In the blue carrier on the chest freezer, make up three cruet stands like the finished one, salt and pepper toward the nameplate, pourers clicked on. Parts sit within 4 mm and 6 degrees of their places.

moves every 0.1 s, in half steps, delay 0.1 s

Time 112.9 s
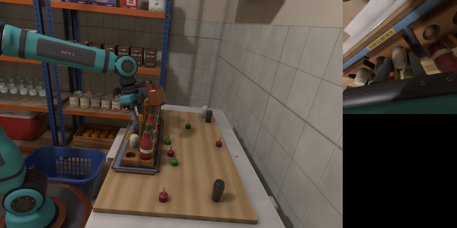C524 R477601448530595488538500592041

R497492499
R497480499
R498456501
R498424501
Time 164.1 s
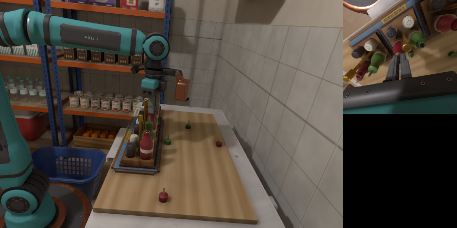C524 R488581434500600500530500595005

R498500501
R498496501
R498492501
hold
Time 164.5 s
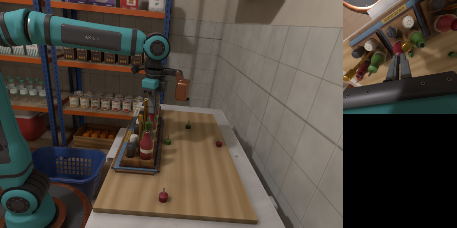C524 R488580434500600500530500595005

R496492499
hold
hold
hold
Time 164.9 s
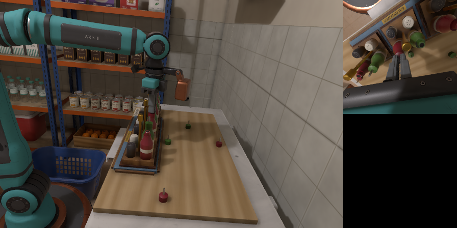C524 R488580434500600500530500596005

R498500501
R498504501500500500515
hold
hold
hold
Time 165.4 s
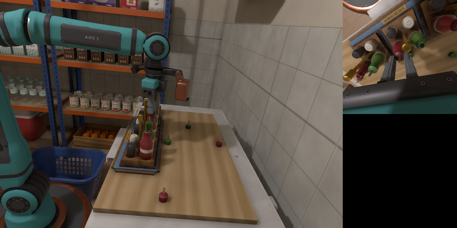C524 R488580434500600500530500596020

R500496500
R500484500
R504470501501498502500
R511456503502494506500
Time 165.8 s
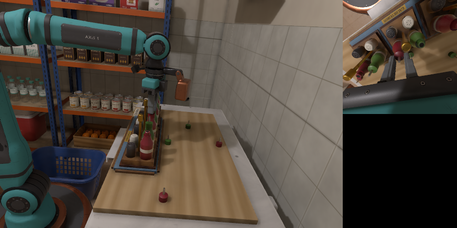C524 R489580434500600500530500596020

R523450506503490510500
R531464507505484515500
R538490510505482517508
R542528510505480519500
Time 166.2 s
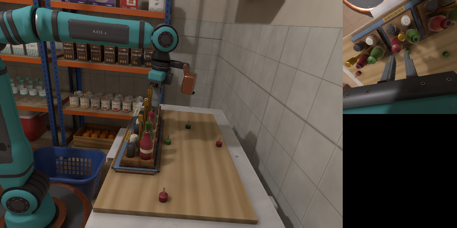C524 R492573435494600502524500597020

R543558511504480519500
R543584510502480520500
R540598509501480520500
R536602509503482518500
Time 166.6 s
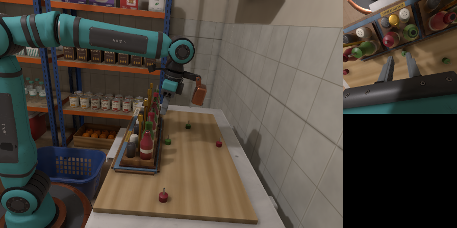C524 R499580437484599502514500599028

R527596507502486514500
R516578503
R506556502500496504500
R502530500
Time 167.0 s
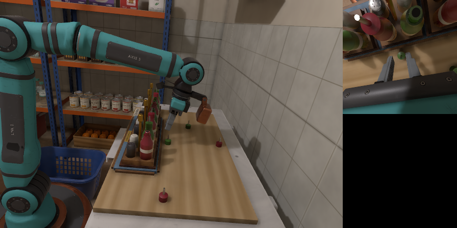C524 R504598438475597501505500600028

R500514500
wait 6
R498498498
hold
hold
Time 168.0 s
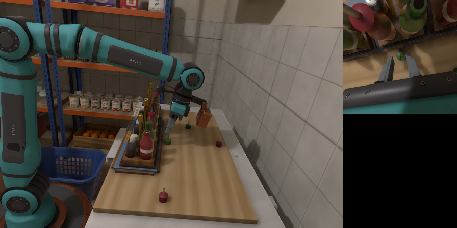C524 R505601438474597501505500600028

R498508498
R498518498
R498530498
R500534500
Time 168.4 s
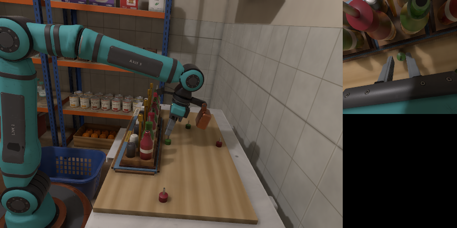C524 R505603438474597501505500600028

R498532500
R498524500
R498514500
hold
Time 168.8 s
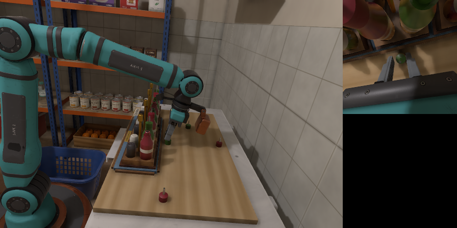C524 R505608438474597501505500600028

hold
R498498498500500500472
hold
hold
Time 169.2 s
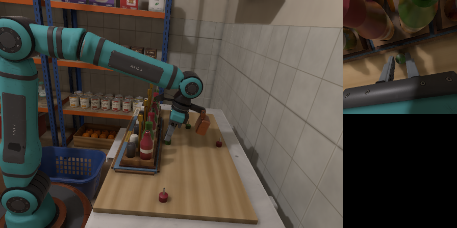C524 R505609438474597501505500600014

hold
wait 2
R498482500
R498464500
R498430500
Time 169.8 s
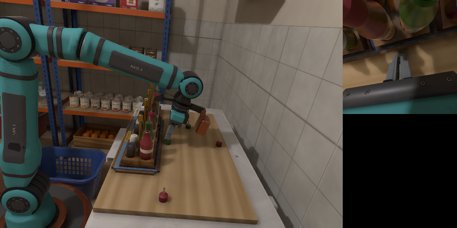C524 R505609438474597501505500600005

R498402500
R494378502500496500500
R484368507500490500500
R463370520500476500500
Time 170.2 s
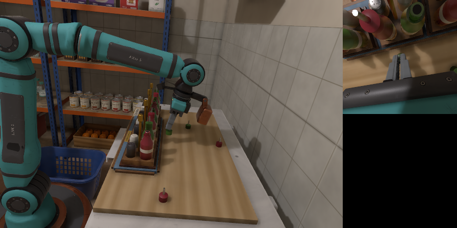C524 R505597438474597501505500600005

R441382532500460500500
R422410542500446500500
R415442547500440500500
R430478538500450502500
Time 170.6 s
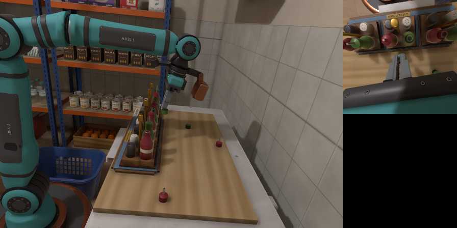C524 R497576442475597496486500599005

R450502527500464502500
R475512513
R489508507502492501500
hold
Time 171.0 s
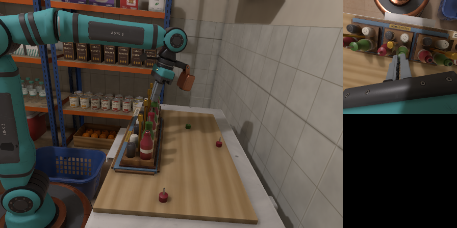C524 R488574448476597490462500593005

hold
R496498498
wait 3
R498502499
R496506498
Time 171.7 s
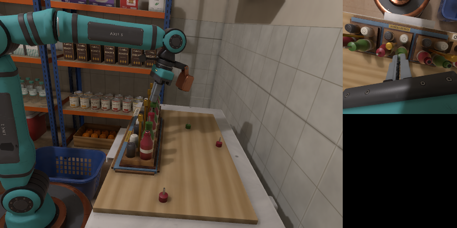C524 R487574448476597490462500592005

R496510498
R496510498
R498510499
R498510499
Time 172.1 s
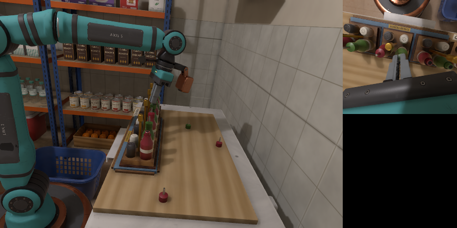C524 R487576448476597490462500592005

R498510499
R498510499
R498510499
R498510499
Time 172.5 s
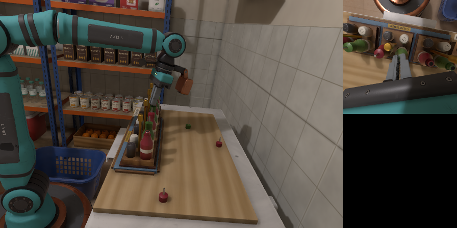C524 R487578448476597490462500592005

hold
hold
R498502499
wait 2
R498506499
R498512499
R498518499
